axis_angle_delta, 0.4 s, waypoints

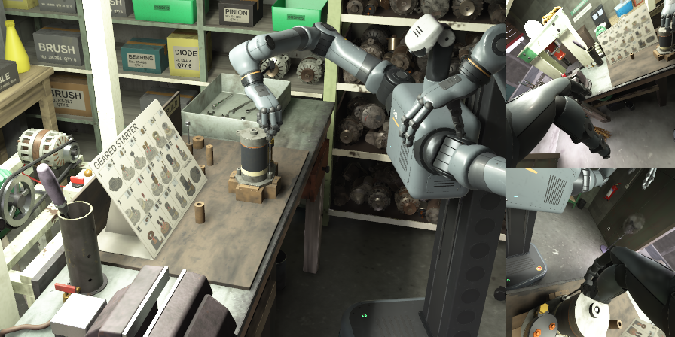R 494 -80 1025, -2 3 -100, -44 90 3, 9, tips 16 35 123, 25 60 125, 6 60 125, -13 40 67. L 209 422 1249, -1 1 -100, -100 0 1, 96, tips 17 13 122, 29 -106 123, 6 -107 125, -18 -107 121. Base. Camera 675 1584 1848, -7 -87 -49, -100 8 -1

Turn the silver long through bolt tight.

right position: -0.2 0.1 0.1; rotation: 0.01 -0.02 -1.00 46.3; gripper: 0.0; thumb: 0.2 1.0 -0.3; index: -0.1 -0.8 -0.2; middle: 0.0 -0.6 -0.2; ring: 0.0 0.0 -0.5
left position: -0.1 0.0 0.0; rotation: 0.28 -0.96 0.10 0.1
